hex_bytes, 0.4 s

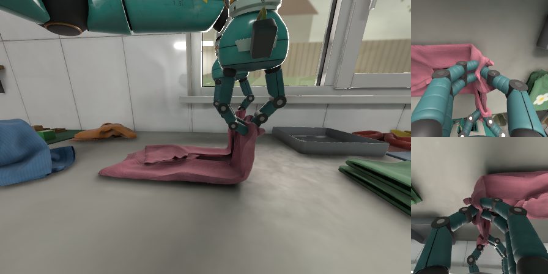R 74 41 237, 10 97 24, -99 7 12, 0, tips 0 -9 143, 12 8 144, -12 8 144. L 76 40 368, 15 99 -1, 98 -15 -10, 0, tips 0 8 143, 12 -9 144, -12 -9 144. Base. Head 5 15. Camera 933, 0 26 97, 100 0 0

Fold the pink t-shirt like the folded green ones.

7D5A48716934797821FFF8008008008008008008008008007FC5C86EA6AD80C7FCFFF800800800800800800800800800800800800800800
